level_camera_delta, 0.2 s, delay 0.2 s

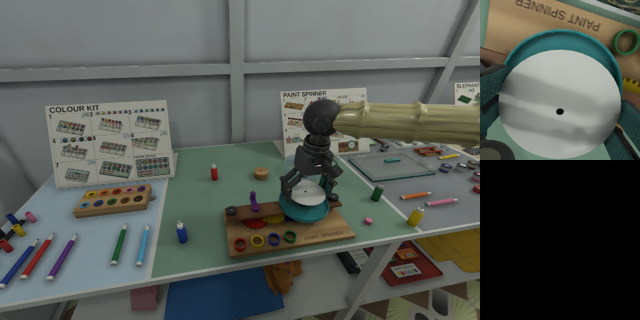R 189 409 456, -1 100 0, -98 -1 -18, 107. Base. Camera 1305, 0 54 84, 100 0 0

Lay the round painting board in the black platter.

R500510499500500500496 B500500500
